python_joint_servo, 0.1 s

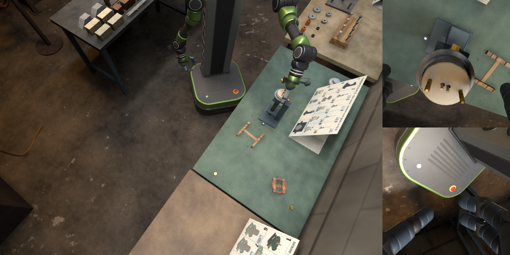R joints 102 -5 30 40 -41 95, 100 -253 645, -4 54 -84, -72 57 40, 29, tips 0 -24 145, 12 23 147, -12 23 146. L joints -5 20 77 18 -62 152, 646 137 1003, -2 -1 -100, 87 -50 -1, 126, tips 0 75 145, 12 -73 147, -12 -73 147. Torso joints 822. Base. Camera 1198 -442 2042, -40 6 -92, 18 98 -2
right.servo_j([1.773, -0.089, 0.524, 0.693, -0.707, 1.657])
right.gripper.move(0.029)
right.move_thumb(0.000, -0.024, 0.145)
right.move_index(0.012, 0.023, 0.147)
right.move_middle(-0.012, 0.023, 0.146)
left.servo_j([-0.091, 0.350, 1.340, 0.319, -1.075, 2.651])
left.gripper.move(0.126)
left.move_thumb(0.000, 0.075, 0.145)
left.move_index(0.012, -0.073, 0.147)
left.move_middle(-0.012, -0.073, 0.147)
torso.move(0.822)
base.move(0.000, 0.000, 0.000)

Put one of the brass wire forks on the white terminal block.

right.move_index(0.012, 0.023, 0.146)
left.servo_j([-0.092, 0.348, 1.366, 0.315, -1.097, 2.660])
left.gripper.move(0.115)
left.move_thumb(0.000, 0.065, 0.146)
left.move_index(0.012, -0.063, 0.147)
left.move_middle(-0.012, -0.064, 0.147)
